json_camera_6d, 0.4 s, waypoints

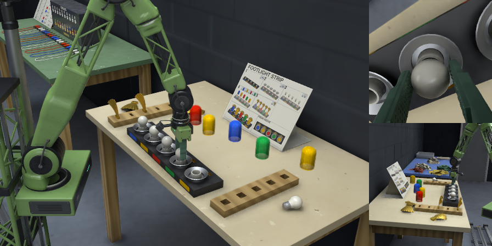R -15 125 1746, 0 90 44, -32 -42 85, 47. Base. Camera 959, 0 -90 -44
{"arm": {"position": [-0.015, 0.125, 1.746], "rotation": [-0.948, 0.138, -0.286, -0.317, -0.420, 0.850], "gripper": 0.047}, "base": [0.000, 0.000, 0.000]}

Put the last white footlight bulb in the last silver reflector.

{"arm": {"position": [-0.014, 0.125, 1.746], "rotation": [-0.951, 0.133, -0.279, -0.309, -0.423, 0.852], "gripper": 0.058}, "base": [0.000, 0.000, 0.000]}
